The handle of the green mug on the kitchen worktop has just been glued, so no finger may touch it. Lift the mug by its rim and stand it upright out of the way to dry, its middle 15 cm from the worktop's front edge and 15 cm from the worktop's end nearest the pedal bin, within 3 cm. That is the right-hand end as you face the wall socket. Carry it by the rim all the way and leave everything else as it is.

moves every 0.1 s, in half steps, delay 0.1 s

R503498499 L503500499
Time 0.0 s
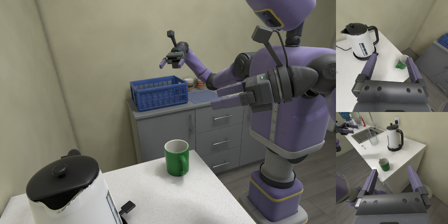C523 R497536448468526409406503534068e550565485 L521536346410529534535500594068e590565307

R502504492503502499500
R504512482505506497500
R504522468508510494500
R504530455511514491500 L505498497
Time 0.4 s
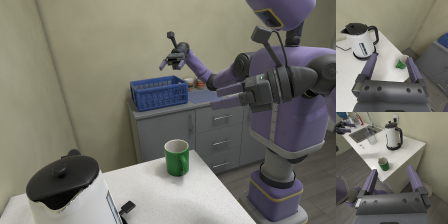C523 R497538445465529411407503537068e551565485 L520537346410529534535500594068e590565307

R503538444514518488500
R504544434519520485494
R503546430519522485500
R504546428519522485488
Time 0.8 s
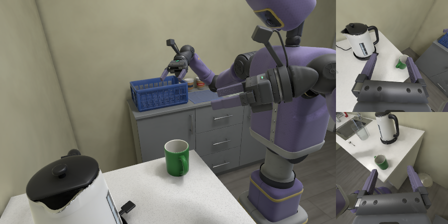C523 R497549430456545422415507552062e554566485 L521536346410529533535500594068e590565307

R504546428519522485500
R506544428519522485494
R507536439516520488500
R506528462511516491500e467426504
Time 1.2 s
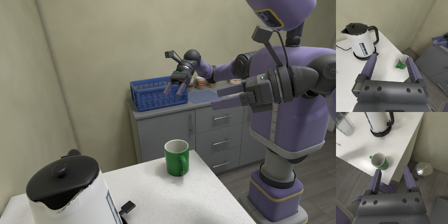C523 R497558415450560437425507566050e548550489 L521536346410529533535500594068e590565307

R505522477508512494500e466494483
R503518478508508494500e457540465
R504518474508508494494
R503528463511512491500
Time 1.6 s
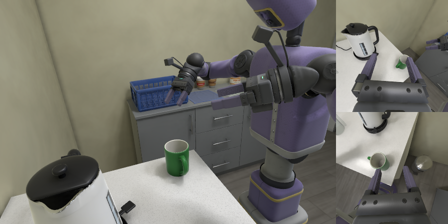C523 R497562410449566444430507571044e542551486 L521536346410529534535500594068e591565307

R502542448514518488494
R500554439519522487500
R502560440519522485500
R502558454517520486500
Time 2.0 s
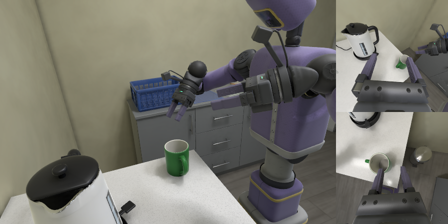C523 R497573398449576460442504581038e529563468 L520537346410529533535500594068e590565307

R498552472514516490500
R498540487508510494500
R497528495
R498516499
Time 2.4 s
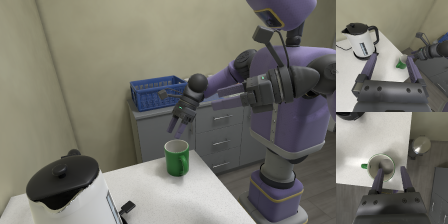C523 R496583392451582472450500587038e525568455 L521536346410529534535500594068e591565307

R501506503
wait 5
R503498503
hold
hold
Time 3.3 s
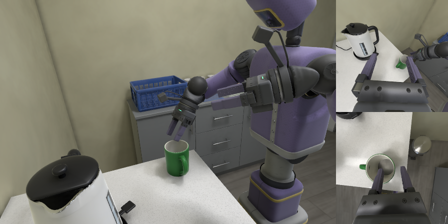C523 R496585392451582472450500587038e526569456 L521536346410529534535500594068e591565307

hold
R499504502
R496514501
R494524498501500498500
R492530498
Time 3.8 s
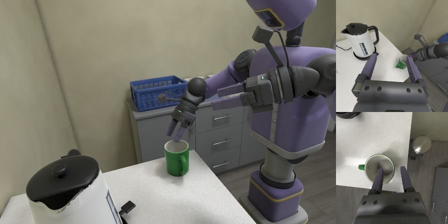C523 R495587392451582472450500587038e526570456 L521536346410529534535500594068e591565307

R492530498
R494524498
R498516499
R500510500
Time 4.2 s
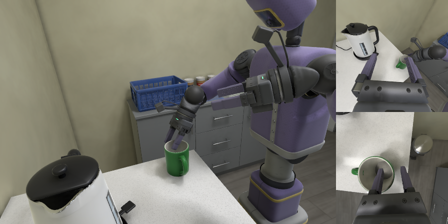C523 R493593391451583472450500587038e527572456 L521536346410529534535500594068e591565307

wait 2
R501498503
hold
R501498503500500500462
hold
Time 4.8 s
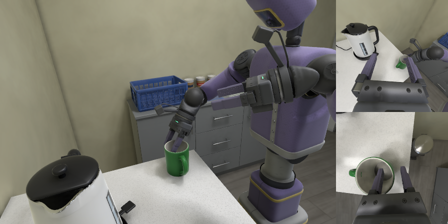C523 R493594391451583472450500587038e528572456 L521536346410529534535500594068e591565307

hold
hold
hold
hold
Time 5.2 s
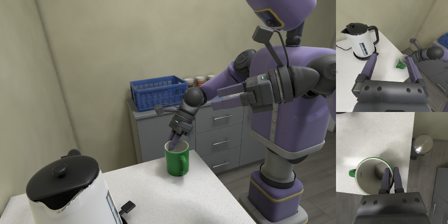C523 R493594391452583472450500587008e528572456 L521536346410529534535500594068e591565307

hold
R502490501
R502478501
R501464496499498502500
R499452491
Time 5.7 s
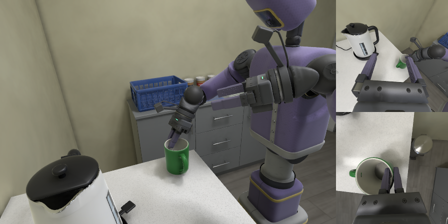C523 R493591391451583472450500587008e527571455 L521536346410529534535500594068e591565307

R491450474498494499500
R483458455498490499500
R475474442500490500500
R474490437500488500500
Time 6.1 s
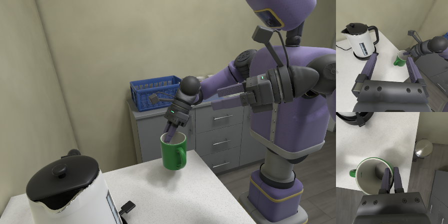C523 R489582383453583470446500584008e522568448 L521536346410529534535500594068e591565307

R479508447497490501500
R486518464497492501500
R493520481
R499518496
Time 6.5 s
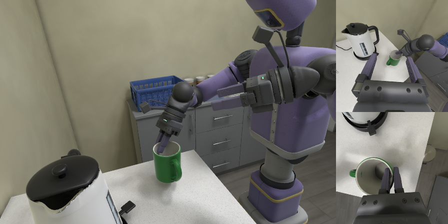C523 R485585372455583467440499580008e520566439 L521536345410529534535500594068e591565307

R504512501
R503502503
hold
hold
R501506503496498499500
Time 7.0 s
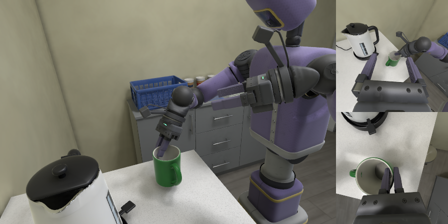C523 R485587372455583467440499580008e521567438 L521536346410529534535500594068e591565307

R501514503
R503520505499500497500
R503522505
R503518503
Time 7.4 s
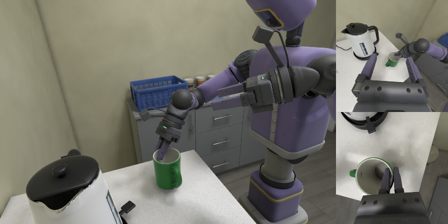C523 R484590372456583465439501579008e521569439 L521536346410529534535500594068e591565307

R501512503
R501508503
R503504503
hold
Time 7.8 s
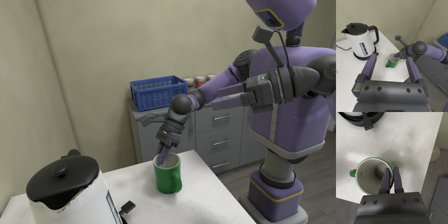C523 R484594372456583466439501580008e522570439 L521536346410529534535500594068e591565307

hold
hold
R502502501499500502530
hold
hold
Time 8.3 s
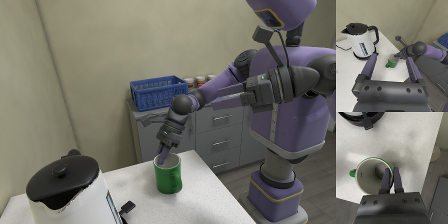C523 R484594372456583465439501580008e523570440 L521536346410529534535500594068e591565307

hold
R501498503
R503498505500500500500
R506492506
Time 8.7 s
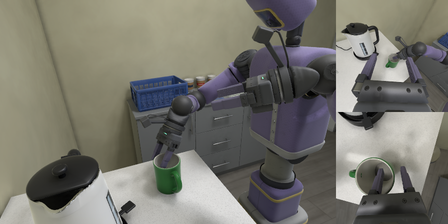C523 R484595371456583465439501580038e523571439 L521536345410529534535500594068e591565307

R512482510
R518466516
R527450521
R536438530500500500530
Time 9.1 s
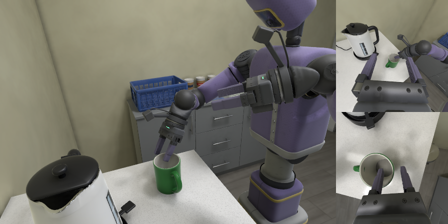C523 R487589374456583465439501580038e522570441 L521536346410529534535500594068e591565307

R547428538
R552428542e484462524
R552438542e481450532
R545452537e486452531
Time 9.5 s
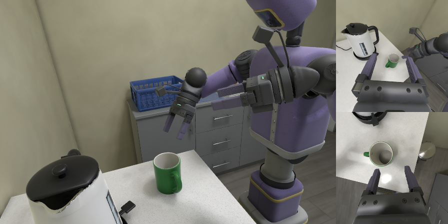C523 R497574382455582465439501580063e520564446 L521536346410529534535500594068e591565307

R535466530e491458522
R522480517e493472515
R510492507
hold
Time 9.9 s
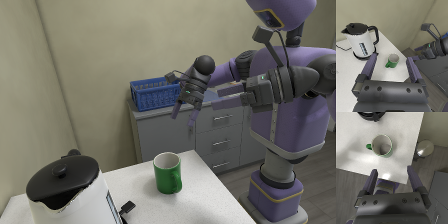C523 R503568387455582465440501580068e518556452 L521536346410529534535500594068e590565307

hold
hold
hold
hold
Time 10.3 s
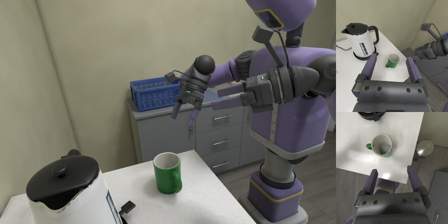C523 R503568387456583465439501580068e517555452 L521536346410529534535500594068e590565306

hold
hold
hold
hold
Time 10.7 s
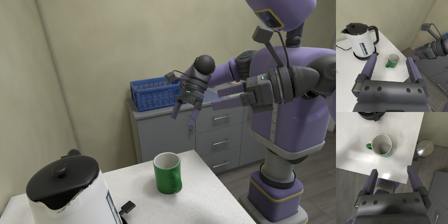C523 R503568387456583465439501580068e517555452 L521536346410529534535500594068e590565306

done
